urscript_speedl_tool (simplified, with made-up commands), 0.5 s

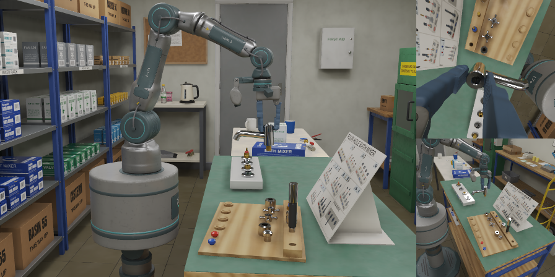R 197 239 1575, 4 100 -2, -99 4 13, 35. Base. Camera 528, 0 17 98, 100 0 0

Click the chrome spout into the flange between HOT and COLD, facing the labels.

speedl(in_tool([-0.246, 0.039, -0.002, -0.02, 0.00, -0.04]), a=5)
rq_move(255)
set_base([0.000, 0.000, 0.000])
